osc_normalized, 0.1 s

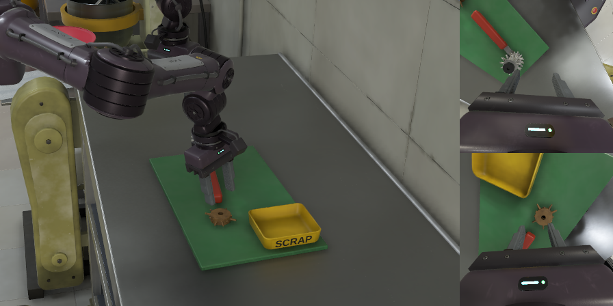R 497 -218 67, 18 4 -98, -85 -50 -17, 47. L 453 46 179, 0 0 -100, -68 73 0, 68. Base. Camera 154 -1512 872, 24 85 -47, 97 -25 3

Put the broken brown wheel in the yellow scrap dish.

[-0.001, -0.026, 0.003, 0.005, 0.043, -0.103, 0.05, 0.000, 0.000, 0.000, 0.000, 0.000, 0.000, -0.24, 0.000, 0.000, 0.000]
